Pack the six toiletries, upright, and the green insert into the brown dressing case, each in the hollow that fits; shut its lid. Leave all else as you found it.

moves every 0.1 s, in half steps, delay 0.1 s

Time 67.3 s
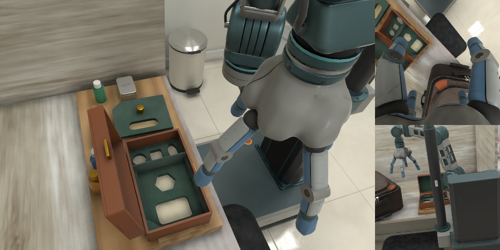C551 R528582303500600500532500405160t500407658i593500658m500593658r407500658e534525372

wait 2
R499502502500506500500
R498506504501512498500e510496506
R495512507500520496500e522492509
R498516510500528496500e527490513
R496518516500534496500e534492517
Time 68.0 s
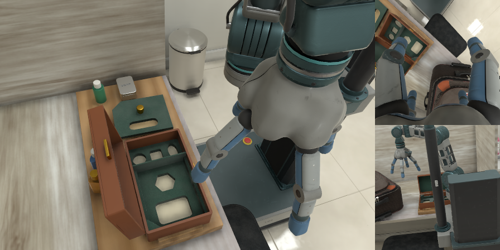C551 R527584304502600500521499402160t500407658i593500658m500593658r407500658e537524374

R494522524499538497500e544492520
R498528530500542500500e550494525
R499532539502542501500e556496526
R499534545501542503500e561498525
R502534546503540503500e561500525
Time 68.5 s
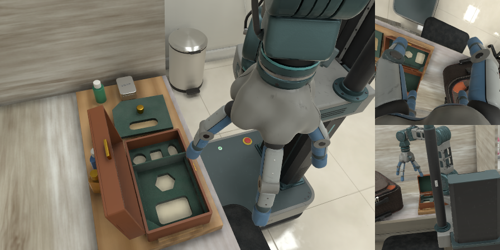C551 R526592312504600499484499401160t500407658i593500658m500593658r407500658e551523381

R504532547502534505500e557502524
R503528545502528505500e552502522
R503522538502522505500e541502517
R504516526503516503500e527502509
R502508512
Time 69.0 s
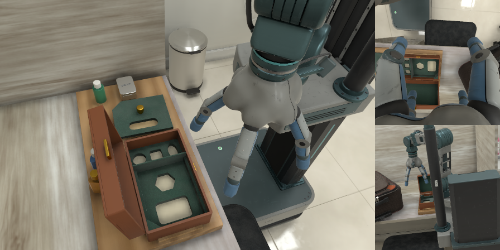C551 R527599323501600499459499409160t500407658i593500658m500593658r407500658e561523386

hold
hold
hold
B499500500
B492500500
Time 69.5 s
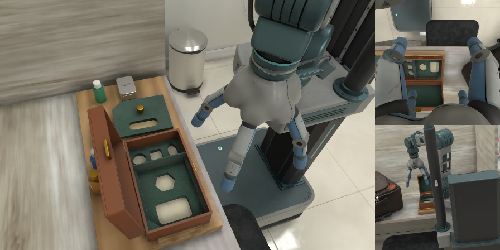C551 R527600324500600500456500410160t500407658i593500658m500593658r407500658e563523386

B480500500
R506498502 B467500500
B455500500
B446500500
B442500500
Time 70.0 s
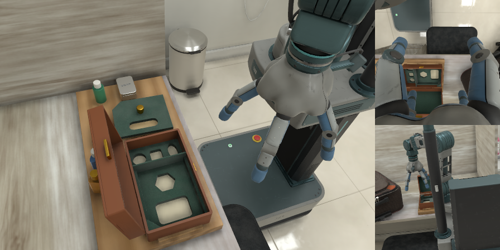C551 R546600331500600500456500410160t500407658i593500658m500593658r407500658e582523393

B442500500
B444500500
B451500500
B461500499
B474500499
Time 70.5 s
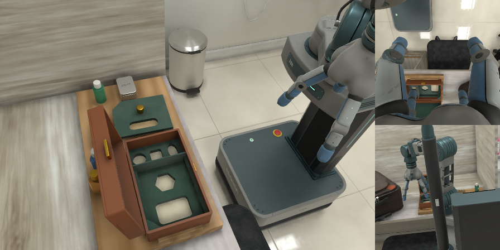C551 R572600339500600500456500410160t500407658i593500658m500593658r407500658e605523400

B488500499
B498500496
B503500487
B505500474
R497500501 B507500463
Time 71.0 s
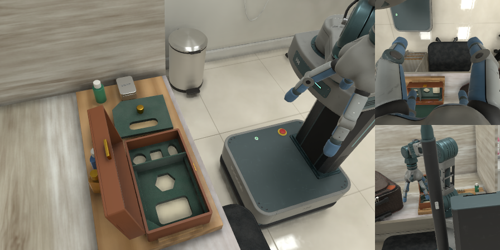C551 R571600343500600500452500412160t500407658i593500658m500593658r407500658e609523403

B509500453
R497500501 B510500444
B512499437
B513499431
R497500501 B514499427
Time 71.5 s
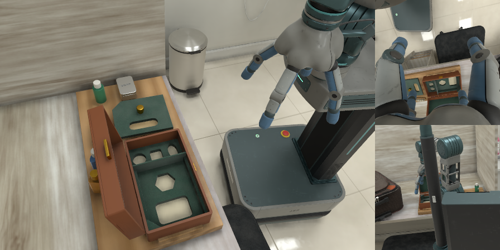C551 R545600357500600500434500425160t500407658i593500658m500593658r407500658e596523408

B514499424
B514499423
R499500502500502500500 B514499424
B514499426
B513499430
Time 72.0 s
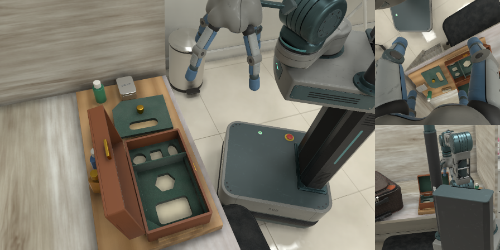C551 R518600385500600500415500448160t500407658i593500658m500593658r407500658e581523418

B512499436
R503498499 B511499444
B509499453
B507500463
B505500474
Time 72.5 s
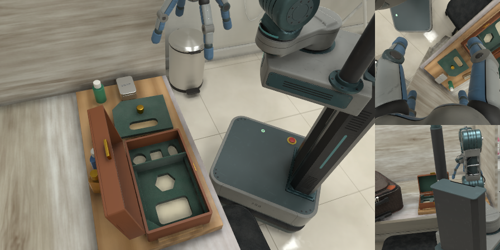C551 R504600408500600500406500466160t500407658i593500658m500593658r407500658e572523428

R501500498 B503500484
R502500496500498500500 B501500495
B503500508
B507500521
B512500533
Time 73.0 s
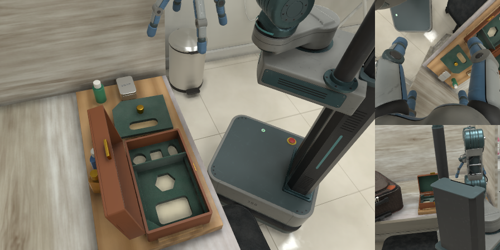C551 R502600409500600500406500465160t500407658i593500658m500593658r407500658e570523429

B516500543
B519501553
R501500498 B522501562
B525501568
B527502573
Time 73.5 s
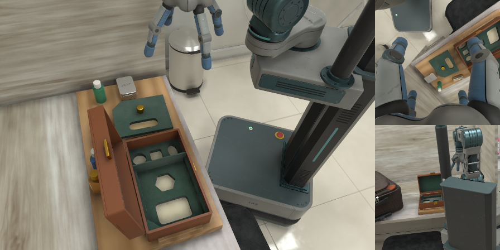C551 R501600393500600500414500449160t500407658i593500658m500593658r407500658e565523426

B528502577
B529502577
B529502575
B527502573
B525502569
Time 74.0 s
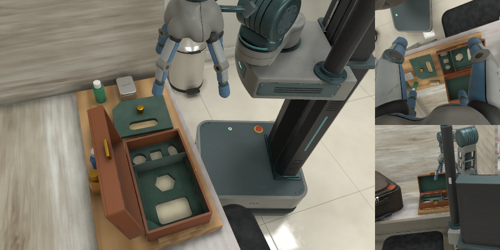C551 R505600365500600500434500425160t500407658i593500658m500593658r407500658e555523416

B523502562
B521501553
B517501542
B512501532
R499500502 B508501521
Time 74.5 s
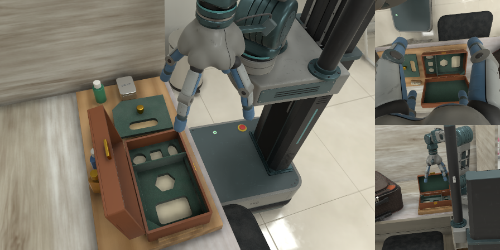C551 R511600350500600500450500414160t500407658i593500658m500593658r407500658e551523409

B504500509
hold
hold
hold
hold
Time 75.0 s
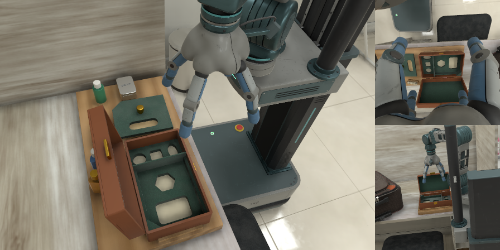C551 R512600349500600500451500413160t500407658i593500658m500593658r407500658e550523409

R486506514500502500500t500509500i491500500m500491500r509500500
R470514526500506500500t500512500i488500500m500488500r512500500
R451522540500510500500t500511500i489500500m500489500r511500500
R439526548500512500500t500511499i490500499m500490499r510500499
R435530553500512500500t500511500i489500500m500489500r511500500
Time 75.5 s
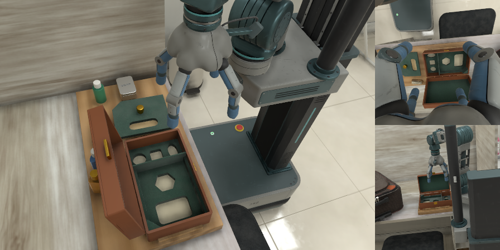C551 R502604357501600500446500416140t500421658i580500658m500580658r420500658e548523410

R434530555500512500500t500511500i489500500m500489500r511500500
R434530555499512502500t500512500i489500500m500489500r511500500
R434530555501512503500t500511500i489500500m500489500r511500500
R435528553502512501500t500511500i489500500m500489500r511500500
R435528553500512500500t500512500i489500500m500489500r511500500
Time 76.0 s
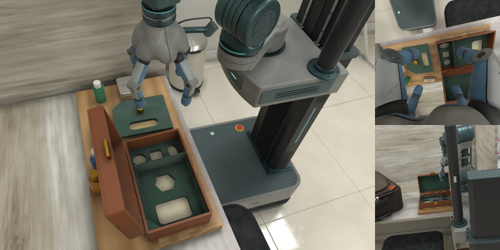C551 R484613371501600500437500423105t500439658i564500658m500564658r436500658e540523410

R435530553499512502500t500512500i489500500m500489500r511500500
R434530555501512503500t500512500i488500500m500488500r512500500
R435528553502512501500t500512500i488500500m500488500r512500500
R435528553500512500500t500512500i488500500m500488500r512500500
R435530553499512502500t500513500i487500500m500487500r513500500
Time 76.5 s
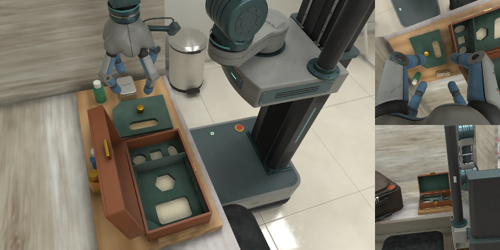C551 R467621385501600500429501430069t500459658i547500658m500547658r453500658e525523410

R434530555499512502500t500513500i487500500m500487500r513500500
R435530553501514503500t500506500i487500500m500487500r513500500
R435530553501512503500i495500499m500498499r502500499
R435528553500512500500t500508497i489500496m500489496r511500496
R435528553500512500500t500503500i496500500m500495500r505500500
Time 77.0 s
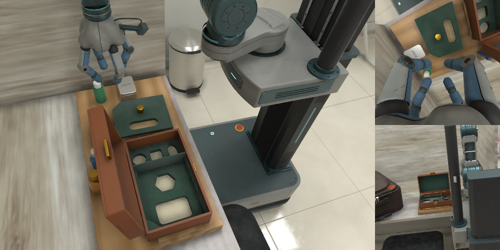C551 R449629400501600500421501439043t500471657i531500657m500533657r467500657e508525413

R438532550499512502500t500506498i490500497m500489497r511500497
R447532545499510502500t500511495i482500492m500481492r519500492
R466530529501506503500t500498501i501500501m500501501r499500501
R486528512
R497516501m500511505r489500505
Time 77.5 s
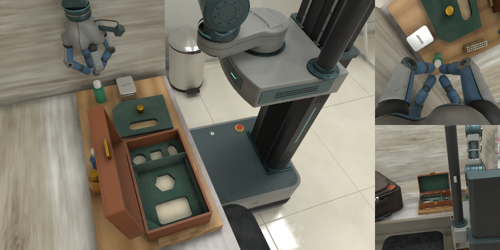C551 R437637409500600500417500445024t500477655i520500654m500520654r480500654e496529416

Ri505500502
hold
hold
R501500498
hold
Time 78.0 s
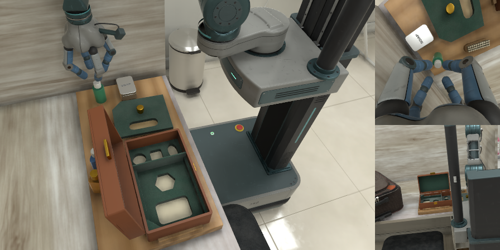C551 R437638409500600500417500444037t500472658i528500657m500528657r472500657e495529416

hold
R501500498
hold
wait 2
R500516500
R500532500500502500500
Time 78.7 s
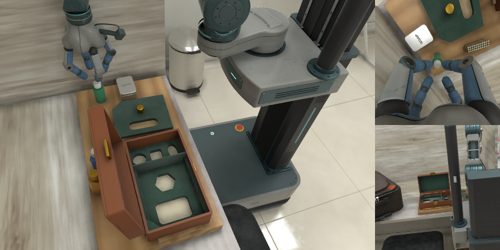C551 R437638409499600500417500444037t500472658i528500657m500528657r472500657e495529416

R500538500
R500534500
R500530500
R500526500t500501500m500499500r501500500
R500516500t500504498i495500498m500495498r505500498
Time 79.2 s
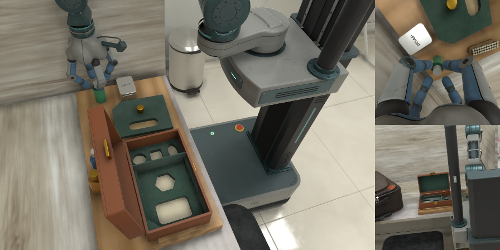C551 R437648409500600500416500445037t500472658i528500657m500528657r472500657e489532415

R500506500t500505500i496500500m500496500r504500500
Rt500504500m500496500r504500500
R500502500t500503501i498500501m500497501r503500501
Rt500505500i497500500m500496500r504500500
Rt500505500i496500500m500496500r504500500
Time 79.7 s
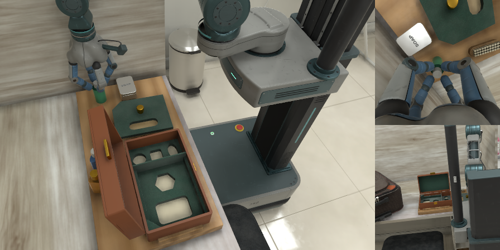C551 R437649409500600500416500445025t500478658i523500657m500523657r477500657e488533415

Rt500505500i496500500m500496500r505500500
Rt500505500i496500500m500496500r504500500
Rt500503500i496500500m500496500r504500500
Rt500500499i496500500m500501500r499500500
R500496500t500502499i501500500m500499499r501500499
R500474500t500505498i496500498m500494497r506500497
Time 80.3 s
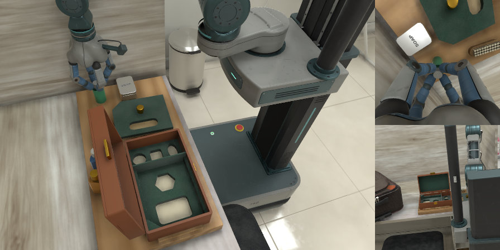C551 R437649409500600500416500445019t500482658i518500658m500520658r481500658e488533415

R500444500t500508497i492500496m500489495r511500495
R501416498r509500496
R507404494i492500496r509500496
R523412475t500507497i491500496m500489495r510500496
R542428452t500508496i490500495m500487494r511500495e568482478
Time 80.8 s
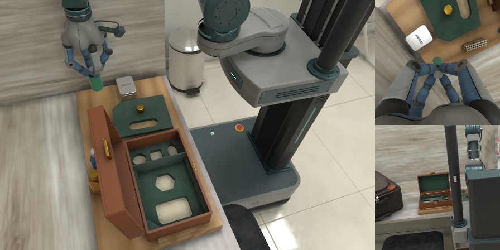C551 R438630408499600500416499445016t500484657i517500657m500519657r482500657e501526416

R559458431i489500495r512500495
R567484422498500499500
R570498421
R572500422499500502500
R573500418
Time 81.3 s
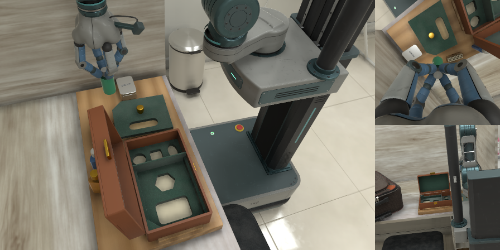C551 R453623391499600499416499445016t500484657i517500657m500519657r483500657e515524410

R573500420
R568502420498498499500
R564508419
R549528419
R530550424499500502500
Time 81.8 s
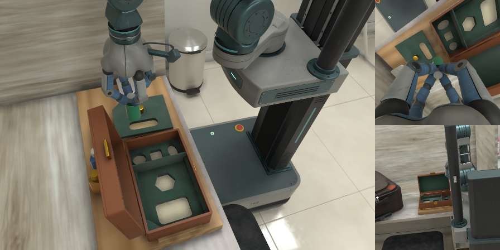C551 R473624367498600499417497445016t500484657i517500657m500519657r483500657e526524401

R506568433
R492576447497500501500
R488566467
R493546486
R499522497
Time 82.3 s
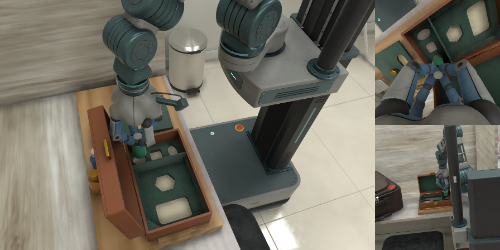C551 R474642353497600499417497445016t500484657i517500657m500519657r483500657e516528388

hold
R499500502
hold
hold
hold
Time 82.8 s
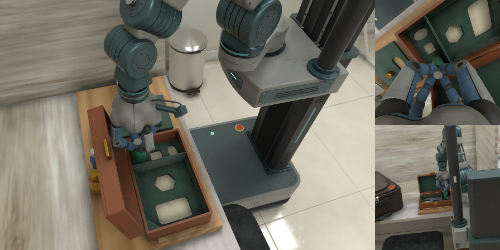C551 R474644353497600498417496445016t500484657i517500657m500519657r483500657e516529388

hold
R497500501
hold
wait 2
R501504503i489501494r512501493
R500508504
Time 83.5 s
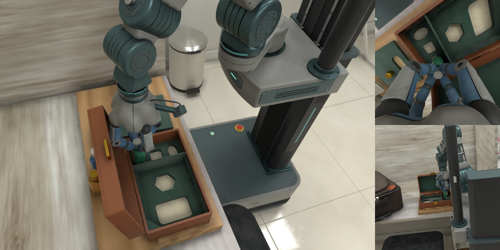C551 R474644353497600498417496445016t500484657i517500657m500519657r483500657e516529388

R500510504
R499510502
R500512500
R500514500i489501495r512501495
R500510500t500506497i491501495m500489495r510501495
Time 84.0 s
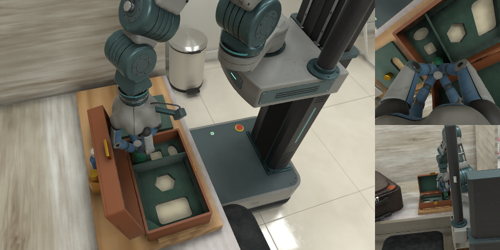C551 R474647353497600498417496445015t500484657i517500657m500519657r483500657e514530386

Rt500505498i493501496m499491496r508501496
Ri493501497r508501496
Ri493501497r508501496
Rt500504498i494501497m500493497r506501497
R500498500t500501499i498500499m500498499r502500499
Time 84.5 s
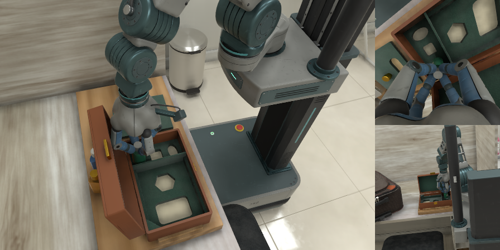C551 R474648353497600498417496445016t500484658i518500657m500519657r482500657e514530386

Rt500499500i501500500m500501500r499500500
Rt500497500i503500500m500503500r497500500
Rt500495500i505500500m500505500r495500500
Rt500492500i507500500m500507500r493500500
Rt500494500i504500500m500505500r496500500
Rm500501500
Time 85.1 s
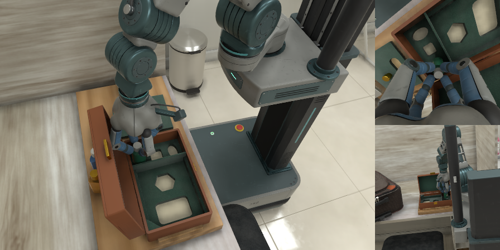C551 R474648353497600498417496445030t500477658i524500657m500525658r476500657e514530386

hold
R500496500i500500501
R502476501
R505458509500502500500t500494500i507500500m500506500r493500500
R524462536502516501500t500482500i519500500m500518500r482500500
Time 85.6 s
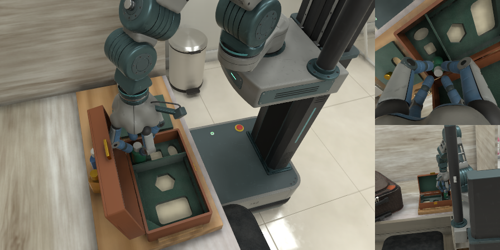C551 R474643354497600498416496445034t500474658i526500658m500526658r474500657e517528389

R538480566502532501500t500475500i529500500m500529500r471500500
R524496588502542501500t500476500i525500500m500525500r475500500
R494506602503548499500
R469512606503548499500
R457514603503546499500i503500500r497500500
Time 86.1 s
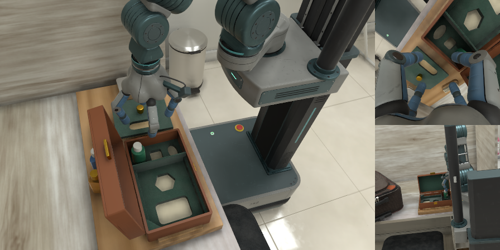C551 R477641374496600501403496476091t500445658i554500658m500555658r446500657e524524398

R453514602503544499500t500499500e465502522
R451514601503544499500
R452514599504544502500
R451514601504544502500
R452514599504544502500
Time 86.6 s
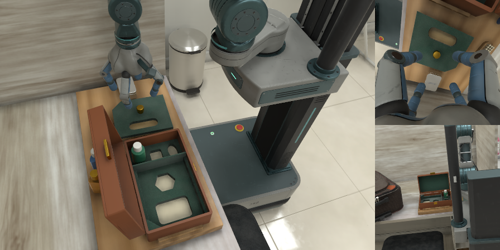C551 R463646404497600504402496521093t500444658i556500658m500556658r444500657e511525408

R454516594504542502500
R469524565502530501500
R483530534501514503500
R495520511501504503500
R499506502
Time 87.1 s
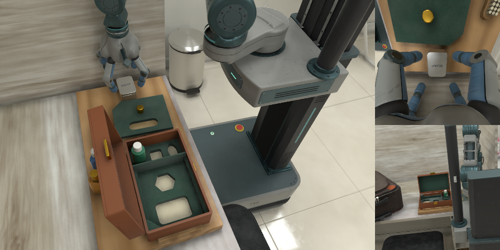C551 R456651419498600506410495543093t500444658i556500658m500556658r444500657e500528414

R500500500500500500500
hold
R500502500
R500516500
R502532501500502500500
R503538499
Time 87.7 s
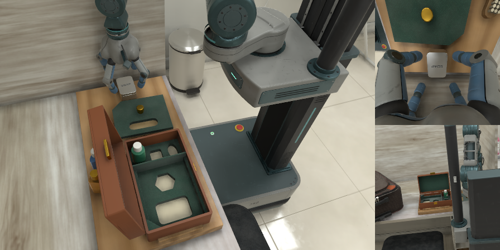C551 R456653419497600506410495543093t500444658i556500658m500556658r444500657e499529414

R503532499t500501500i499500500m500499500r501500500
R500520500t500504499i494500499m500494499r506500499
Rt500505500i495500500m500495500r505500500
R500502500t500505500i495500500m500495500r505500500
Rt500505500i495500500m500495500r505500500
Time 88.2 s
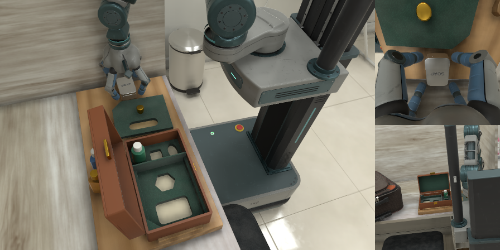C551 R456660419498600506410495544086t500447657i552500657m500552657r448500657e493532414

Rt500505500i495500500m500495500r505500500
Rt500505500i495500500m500495500r505500500
R500500500t500505500i495500500m500495500r500500501
Rt500501500i497500500m500497500r503500500
Rt500504499i493500499m500492499r508500499
Rt500508498i488500497m500487497r514500497
R500496500i487500497m500487497
R500472500
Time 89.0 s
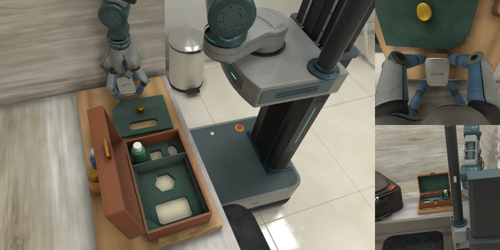C551 R456660419498600506410495544074t500453657i546500657m500547658r453500658e493532414

R501442498
R506416492500496500500
R514408478498490499500
R530426450496476498500
R542454425496464498500
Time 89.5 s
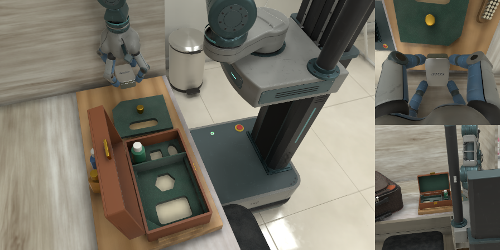C551 R458642416497600505408495539074t500454657i546500657m500547657r453500657e513524412

R551480409496458500500
R553494405494456500500
R553500405494454500500
R553500405494454500500
R554500403493456501500
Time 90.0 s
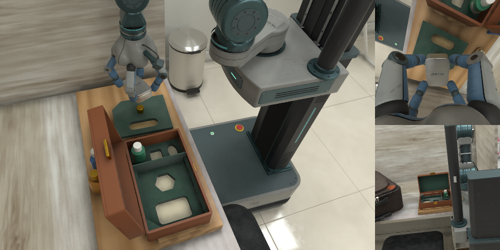C551 R470638394496600500400496504074t500454657i546500657m500547657r453500657e524523407

R555500406494456504500
R555500406494456504500
R554500403494456504500
R548502401494456504500
R544506401494456504500
